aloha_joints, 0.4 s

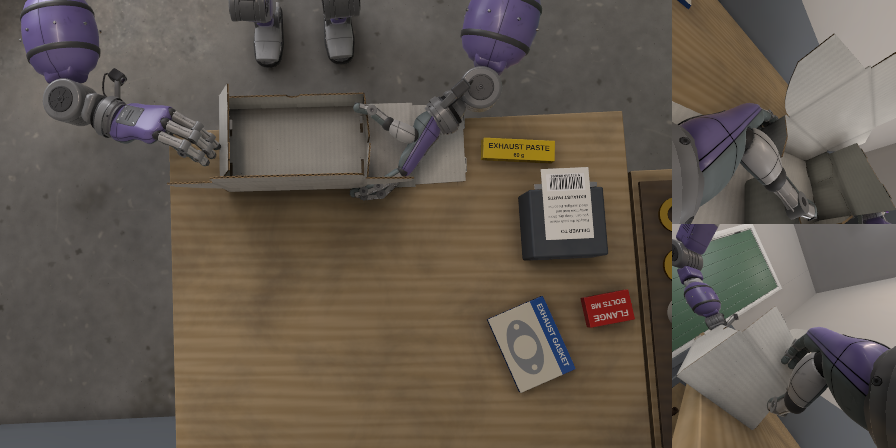R joints 37 35 -14 84 137 -59 -114, 511 -136 887, 50 73 -46, 0 54 84, 57, tips 15 11 124, 20 83 125, 4 83 125, -12 84 122. L joints 43 41 -32 84 130 -38 5, 517 110 861, -8 -99 -6, -97 7 22, 96, tips 22 23 117, 21 -114 119, 4 -114 121, -13 -117 116. Torso joints 421. Base. Camera 759 74 2057, -10 0 -99, 4 100 -1
[0.751, 0.722, -0.567, 1.463, 2.270, -0.662, 0.086, 1.00, 0.022, 0.023, 0.117, 0.021, -0.114, 0.119, 0.004, -0.114, 0.121, -0.013, -0.117, 0.116, 0.646, 0.605, -0.250, 1.467, 2.390, -1.025, -1.993, 0.60, 0.015, 0.011, 0.124, 0.020, 0.083, 0.125, 0.004, 0.083, 0.125, -0.012, 0.084, 0.122, 0.421, 0.000, 0.000, 0.000]

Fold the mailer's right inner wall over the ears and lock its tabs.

[0.748, 0.713, -0.562, 1.453, 2.273, -0.668, 0.070, 1.00, 0.015, 0.022, 0.118, 0.021, -0.112, 0.120, 0.004, -0.115, 0.121, -0.013, -0.117, 0.116, 0.670, 0.625, -0.329, 1.561, 2.260, -0.906, -1.925, 0.68, 0.015, 0.007, 0.124, 0.021, 0.090, 0.126, 0.004, 0.086, 0.125, -0.012, 0.087, 0.122, 0.421, 0.000, 0.000, 0.000]
